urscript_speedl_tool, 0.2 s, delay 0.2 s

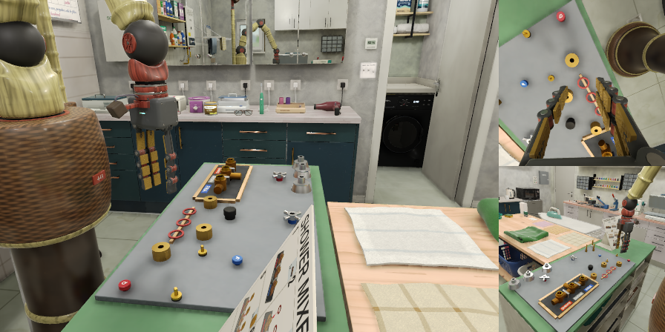R -196 257 646, -1 100 -1, -84 0 55, 50. Base. Camera 1307, -1 33 94, 100 2 0

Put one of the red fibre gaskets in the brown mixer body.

speedl(in_tool([-0.013, -0.003, 0.095, 0.01, 0.03, -0.17]), a=5)
rq_move(158)
set_base([0.000, 0.000, 0.00])
